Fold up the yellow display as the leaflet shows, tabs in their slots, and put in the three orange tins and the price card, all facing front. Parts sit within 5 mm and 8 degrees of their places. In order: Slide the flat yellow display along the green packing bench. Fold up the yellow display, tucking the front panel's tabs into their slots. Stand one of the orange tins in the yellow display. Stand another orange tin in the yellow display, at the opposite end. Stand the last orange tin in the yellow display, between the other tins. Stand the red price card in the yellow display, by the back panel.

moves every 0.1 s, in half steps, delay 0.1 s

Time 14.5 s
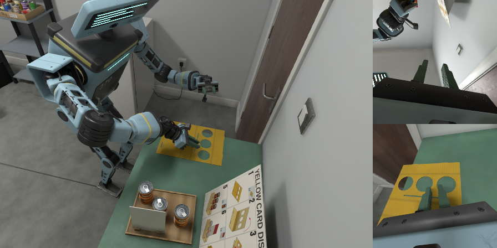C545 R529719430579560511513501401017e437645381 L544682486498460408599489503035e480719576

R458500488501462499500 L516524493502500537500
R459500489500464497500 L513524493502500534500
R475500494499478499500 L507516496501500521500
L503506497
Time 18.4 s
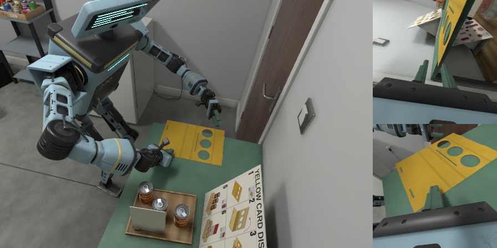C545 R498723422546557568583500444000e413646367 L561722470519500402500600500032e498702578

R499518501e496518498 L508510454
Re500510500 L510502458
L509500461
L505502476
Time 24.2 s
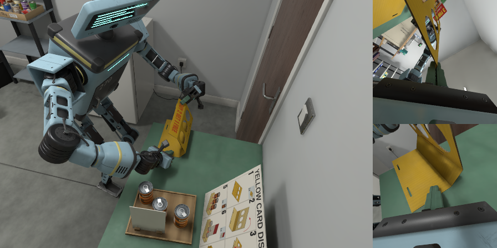C545 R498726423546556569583500444000e412650367 L507686467453480414554416490001e486715574

L501500499
L499500499499500496500
L489506500496500482500
L479514504494500470500
L476518504492500463500
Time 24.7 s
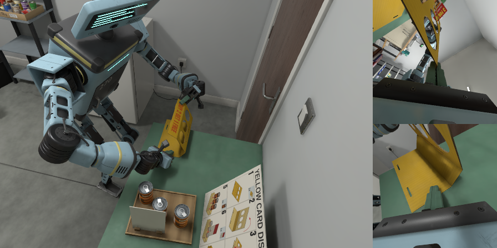C545 R498726423546556569583500444000e412650367 L506687467451482415549413491001e486715574

L476518504491500462500
L477520502491500462500e491506503
L477520502494500462500e490506504
L480520502494500462500e494502506
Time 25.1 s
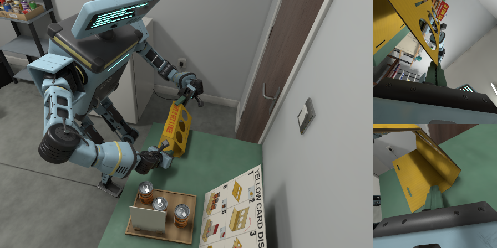C545 R498726423546556569583500444000e412650367 L501691468448491415523403496001e485716575

L483520502491500462500
L483522502491500462500
L484522501492500463500
L487524501492500463500
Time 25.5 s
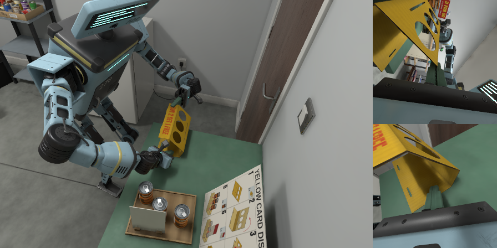C545 R498726423546556569583500444000e413650367 L497695469447502415495400501001e484716577

L487524501492500463500
L489522500492500463500
L492522500492500460500
L493522498492500460500
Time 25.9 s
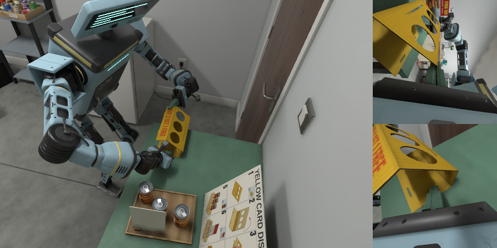C545 R498726423546556569583500444000e413650367 L494700470449512415468405506001e483716579

L494522500492500463500
L496522498492502463500
L496522498492502463500
L499520499492500463500
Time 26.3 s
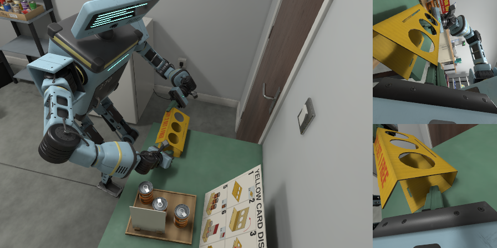C545 R498726423546556569583500444000e413650367 L493705470454522414443419511001e482716582

L499520499492500463500
L500520497494500462500
L501520499494502462500
L503518497492502463500
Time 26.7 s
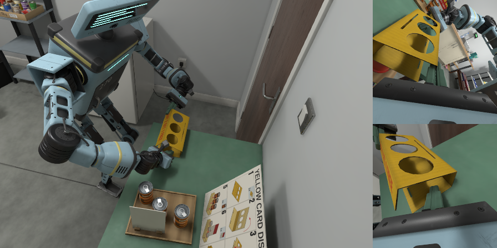C545 R498726423546556569583500444000e413650367 L492710470461529413422438514001e480716584

L506516497492502463500
L507514496492500463500
L507514496492500463500
L507512496491500462500
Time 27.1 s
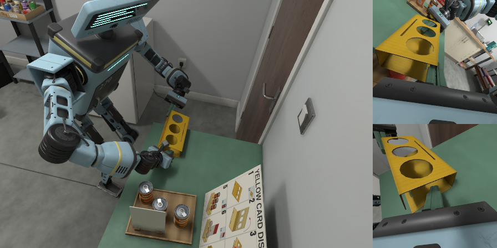C545 R498726423546556569583500444000e413650367 L493713470470535411409463516001e479717586

L509512497491502462500
L509508497492502463500
L509508497492500469500
L506506497495500480500
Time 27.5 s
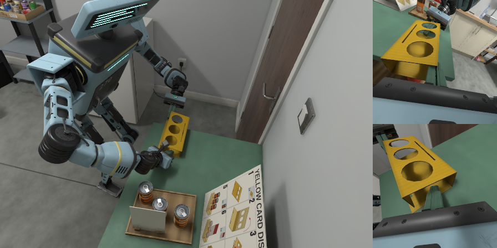C545 R498726423546556569583500444000e413650367 L495716469480538410402491518001e478717588

hold
hold
hold
hold
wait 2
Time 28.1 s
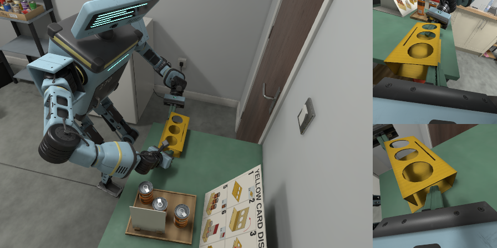C545 R498726423546556569583500444000e413650367 L496716469484538409402500518001e477717589

L499500499497502500500
hold
L496508498
L492516500
L489518500
L492516500
